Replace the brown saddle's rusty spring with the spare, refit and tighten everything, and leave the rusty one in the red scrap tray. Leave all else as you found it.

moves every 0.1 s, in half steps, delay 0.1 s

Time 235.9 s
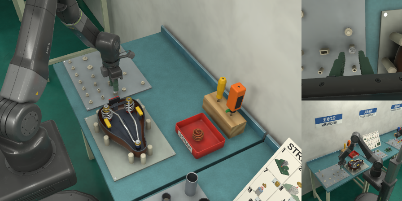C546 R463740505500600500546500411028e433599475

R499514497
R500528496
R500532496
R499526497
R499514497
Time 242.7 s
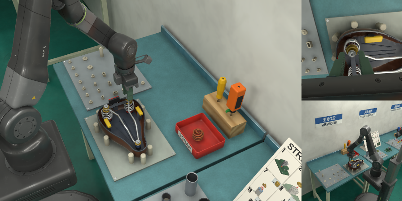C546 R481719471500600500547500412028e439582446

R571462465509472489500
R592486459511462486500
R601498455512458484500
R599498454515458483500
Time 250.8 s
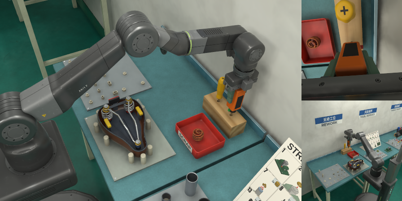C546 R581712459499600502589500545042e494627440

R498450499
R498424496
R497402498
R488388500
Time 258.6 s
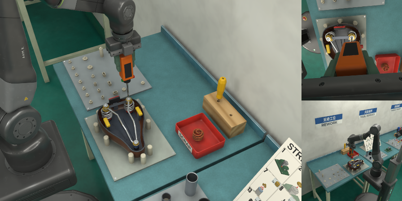C546 R481685472500600501588500547042e422571426

R499490497500492500500
R499476497
R493464496
R471464485500502500500
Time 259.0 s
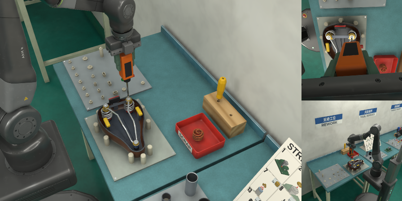C546 R481683472500600500586500551042e421570425

R447472471500506500500
R427482459502508501500
R418492454502508501500
R432498462500506500500
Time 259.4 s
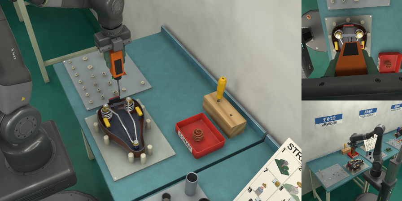C546 R471677467500600501588500548042e412567415

R454500475
R478500487499502502500
hold
hold
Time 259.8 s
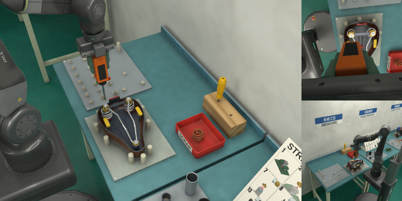C546 R460677461500600501589500545042e406567406

hold
hold
hold
R499512502
R499526506
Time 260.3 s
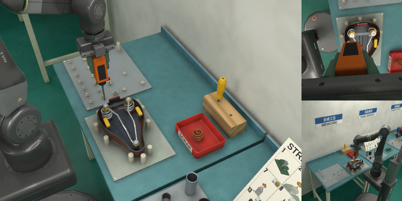C546 R460678461499600501589500545042e406567407

R499528506
R501522503
R500520500
R499518497
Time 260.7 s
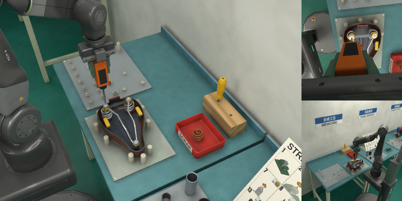C546 R460683462499600501589500545042e408567411

hold
R500516500
R500516500
hold
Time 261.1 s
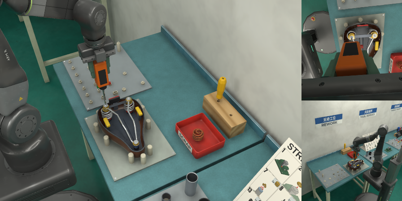C546 R460683462499600501589500545042e409567411

hold
hold
hold
hold
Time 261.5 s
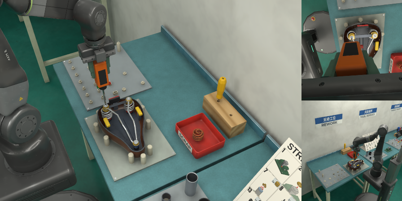C546 R460683462499600501589500545042e409567411

R500516500
hold
hold
hold
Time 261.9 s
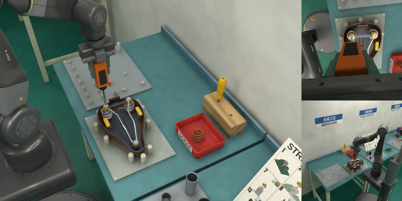C546 R460684462499600501589500545042e409567412

R500516500
hold
hold
hold
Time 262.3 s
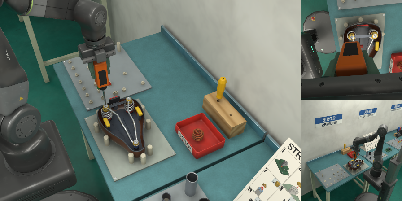C546 R460684462499600500589500545042e409567412

hold
R500516500
hold
hold
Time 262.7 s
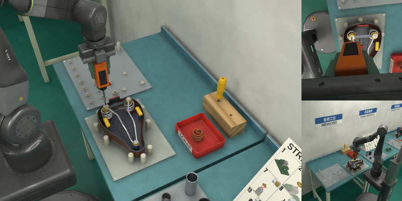C546 R460684462499600500589500545042e409567412

hold
hold
R500514500
R500516500
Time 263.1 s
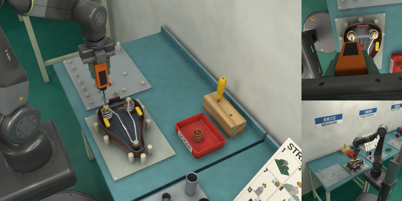C546 R460684462499600500589500545042e409567412

hold
hold
hold
hold
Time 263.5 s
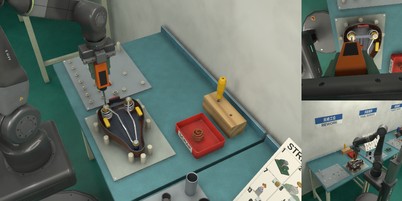C546 R460685462499600500589500546042e409567412

hold
R501516498
hold
hold
hold
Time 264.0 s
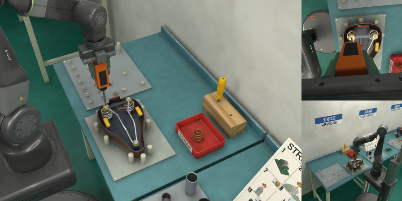C546 R460685462499600501589500547042e409567412

hold
R500516500
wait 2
R500508500
R501502498
R501500498501498498500
R498498499501494498500
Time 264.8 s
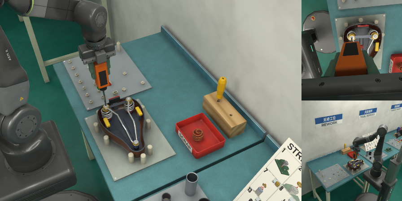C546 R460685462499600501589500546042e409567412

R500496500500492500500
R500490500500492500500
R501478498
R503468495
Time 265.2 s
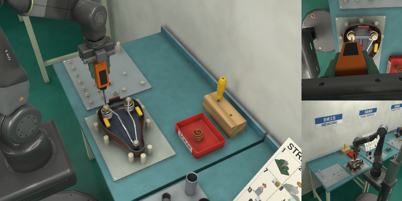C546 R460683462500600501586500551042e408567410

R518468478500502500500
R535474460
R553484441500504500500
R563494428
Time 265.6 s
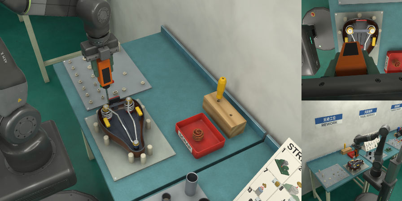C546 R465678456499600501587500550042e406567407

R569498422498504499500
R569498422498504499500
R569500422500504500500
R566506423500504500500
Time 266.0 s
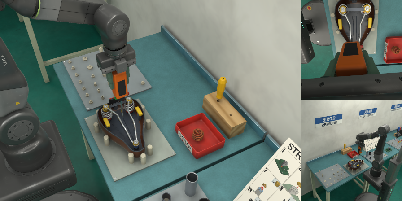C546 R480677440499600501588500547042e409567408

R556524436499504497500
R543544451
R523546472498502499500
R508536491
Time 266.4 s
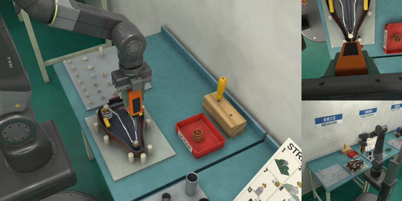C546 R491684427500600501589500545042e419568411

R500520500
hold
hold
hold
R493512500
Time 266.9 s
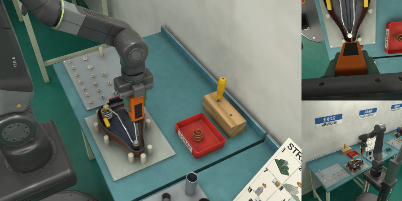C546 R491688427500600501589500545042e423569413

R487526499
R488528500
R494524499
R496520500
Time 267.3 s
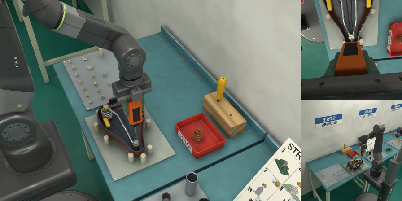C546 R490693427500600501589500545042e425569414

R498518499
hold
R500518500
hold
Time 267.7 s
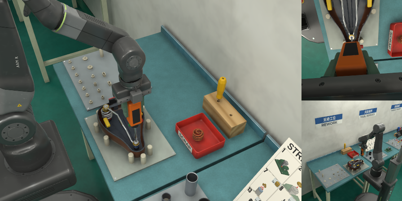C546 R490694426500600501589500545042e426569414

hold
hold
hold
hold
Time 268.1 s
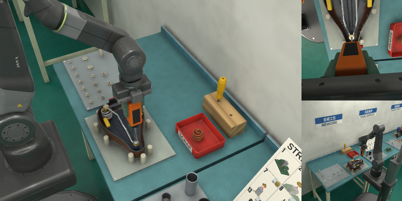C546 R490694426500600501589500545042e426569414

hold
hold
hold
hold
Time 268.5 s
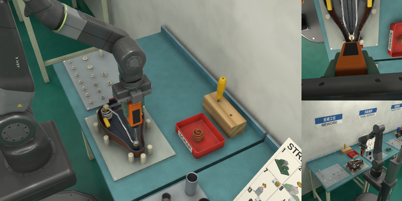C546 R490694426500600501589500545042e427569414

hold
hold
R498516499
hold
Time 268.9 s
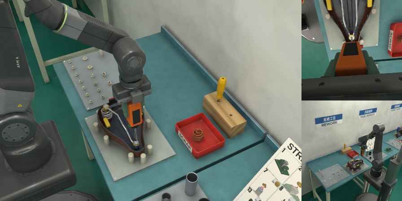C546 R490695426500600501589500545042e427570414

hold
R499514502
hold
R500514500
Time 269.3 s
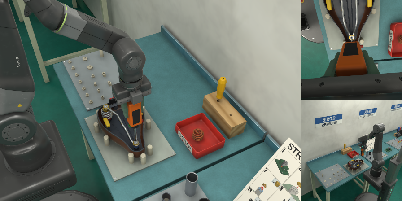C546 R490695427500600501589500545042e427570415

hold
R500514500
hold
hold
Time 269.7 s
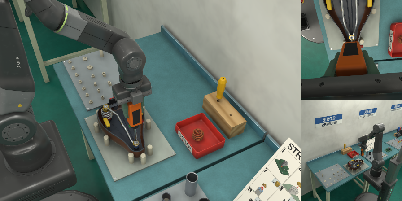C546 R490695426500600501589500545042e427570415

hold
R498514499
hold
hold
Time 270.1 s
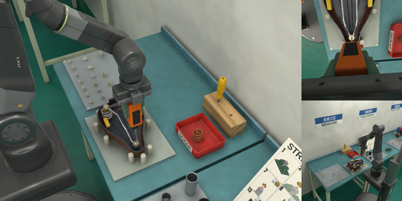C546 R490695426500600501589500546042e427570415

hold
R499514502
R499516502
hold
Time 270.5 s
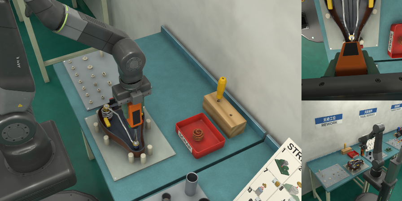C546 R490695426500600501589500547042e427570415

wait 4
R500508500
R500502500
R500498500500498500500
R498498499500494500500
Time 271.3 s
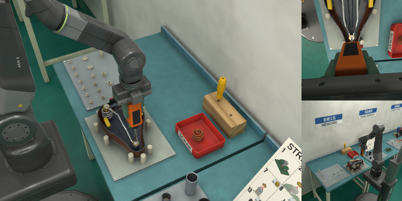C546 R490695427500600501589500546042e427570415

R498496499500492500500
R498490499500492500500
R500476500
R502458501
